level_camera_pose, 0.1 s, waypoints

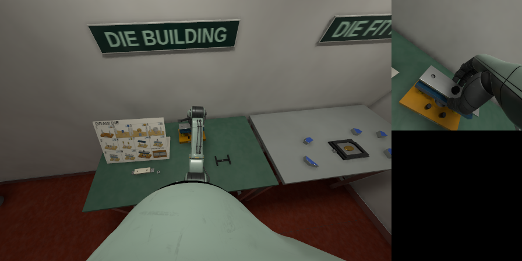R -29 709 604, 0 100 -1, -15 1 99, 42, tips 20 26 148, 30 87 150, 8 87 150, -14 51 68. Base. Head -6 52. Camera 846, 0 79 61, 100 0 0
R493677401500600499485501599042t500500500i500500500m500500500r500500500 B500500500 E500500

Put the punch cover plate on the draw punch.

R493678401500600500486500599028t503531491i498483496m499485495r500499500
